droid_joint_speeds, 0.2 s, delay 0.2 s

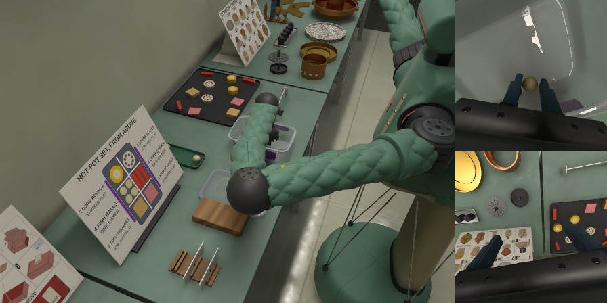R joints 143 73 -127 106 -73 100 -150, 653 -542 1158, 0 0 -100, 0 100 0, 110. L joints 92 38 -101 127 -95 81 -43, 573 53 847, -1 0 -100, -74 67 0, 31. Torso joints 583. Base. Camera 408 1195 1863, 19 -72 -67, -97 -26 0

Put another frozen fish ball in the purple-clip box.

[0.00, 0.00, 0.00, 0.00, 0.00, 0.00, 0.00, 0.00, 0.22, 0.04, 0.20, -0.07, 0.35, 0.18, -0.07, 0.72, 0.000, 0.000, 0.000, 0.00]
